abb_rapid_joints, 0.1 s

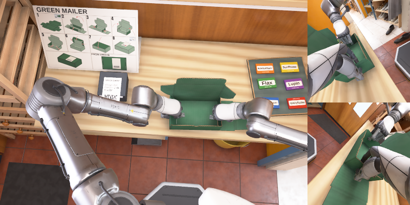R joints 37 51 -68 117 56 -43 -23, 505 -105 19, 19 1 -98, 0 100 1, 0, tips 19 45 121, 20 58 125, 7 49 67, -12 38 81. L joints 71 55 -111 118 54 -15 7, 486 102 41, 1 -2 -100, -7 100 -2, 4, tips 18 -39 122, 18 -68 123, 7 -49 71, -11 -45 64. Torso joints 817. Base. Camera 128 144 1246, 33 3 -94, 7 -100 -1
T_ROB_R: MoveAbsJ [37.0,50.6,-68.5,117.0,55.7,-42.7,-23.4], vmax, fine, tool0;
T_ROB_R: g_MoveTo 0.0;
T_ROB_R: Set_thumb [18.7,44.6,121.4];
T_ROB_R: Set_index [20.0,58.1,124.8];
T_ROB_R: Set_middle [7.2,48.6,67.4];
T_ROB_R: Set_ring [-12.1,37.6,80.8];
T_ROB_L: MoveAbsJ [70.8,54.8,-110.7,117.6,54.1,-14.5,7.4], vmax, fine, tool0;
T_ROB_L: g_MoveTo 3.6;
T_ROB_L: Set_thumb [17.7,-38.9,122.2];
T_ROB_L: Set_index [18.2,-67.9,123.0];
T_ROB_L: Set_middle [6.7,-49.5,71.4];
T_ROB_L: Set_ring [-10.8,-45.5,63.5];
Set_torso [816.9];
Set_base [0.0,0.0,0.0];

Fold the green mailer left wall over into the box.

T_ROB_R: MoveAbsJ [37.2,50.2,-69.0,115.7,56.9,-42.6,-24.1], vmax, fine, tool0;
T_ROB_R: Set_thumb [20.2,61.1,112.7];
T_ROB_R: Set_index [21.4,49.2,121.0];
T_ROB_R: Set_middle [7.2,48.3,67.5];
T_ROB_R: Set_ring [-11.7,39.9,87.3];
T_ROB_L: MoveAbsJ [71.6,54.8,-112.0,117.2,55.7,-13.0,6.4], vmax, fine, tool0;
T_ROB_L: g_MoveTo 0.0;
T_ROB_L: Set_thumb [19.8,-57.9,113.7];
T_ROB_L: Set_index [21.3,-50.2,115.4];
T_ROB_L: Set_middle [6.7,-47.6,70.6];
T_ROB_L: Set_ring [-10.8,-45.4,62.6];
